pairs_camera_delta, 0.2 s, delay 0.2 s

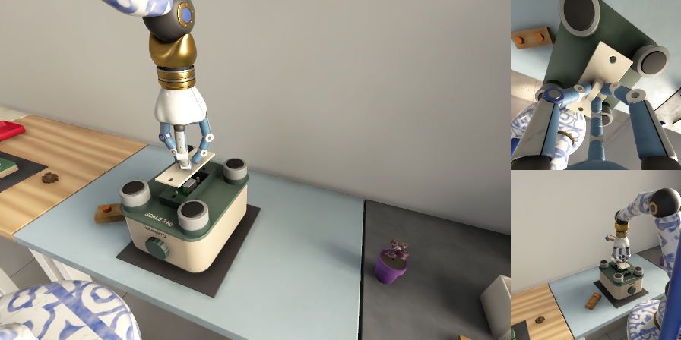R -135 -21 517, -4 82 57, 91 26 -31, 16, tips 0 -16 147, 13 8 146, -13 9 146. Base. Camera 495, 5 -82 -57

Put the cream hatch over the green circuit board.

position x=+0 y=+3 z=+1 rotation rx=-0.1 ry=-0.1 rz=+0.1 grip=-15 thumb thumb_x=+0 thumb_y=+7 thumb_z=-3 index index_x=-6 index_y=-4 index_z=-3 middle middle_x=+3 middle_y=-4 middle_z=-2 | base forward=+0 left=+0 turn_left=+0.0
